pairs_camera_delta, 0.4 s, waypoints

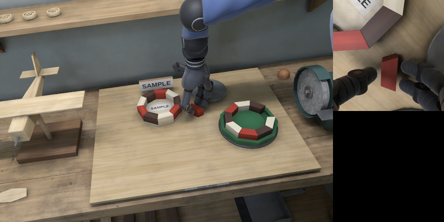R 104 -17 986, 8 71 69, 65 -57 51, 34, tips 0 -29 177, 15 28 178, -15 28 178. Base. Camera 737, -8 -72 -69

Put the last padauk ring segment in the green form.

position x=+0 y=+3 z=+4 rotation rx=-0.1 ry=-0.4 rz=-0.3 grip=-16 thumb thumb_x=+0 thumb_y=+9 thumb_z=+0 index index_x=+0 index_y=-7 index_z=+0 middle middle_x=+0 middle_y=-9 middle_z=+0 | base forward=+0 left=+0 turn_left=+0.0
